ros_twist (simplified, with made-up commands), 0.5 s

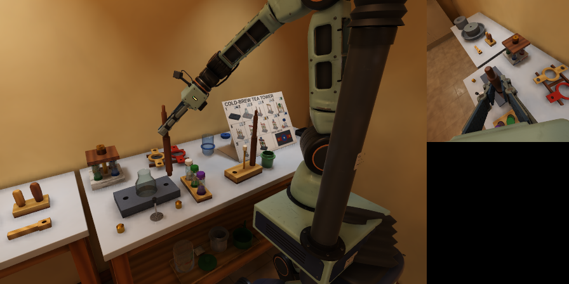R 459 253 1000, 29 62 -72, 90 -43 0, 16. Base. Camera -260 537 1278, 76 -51 -40, -56 -83 -1

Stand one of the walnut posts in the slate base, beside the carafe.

twist: {linear: {x: 0.011, y: 0.030, z: -0.040}, angular: {x: 0.00, y: 0.00, z: 0.02}}
gripper: {position: 0.000}
cmd_vel: {linear: {x: 0.000, y: 0.000}, angular: {z: 0.000}}
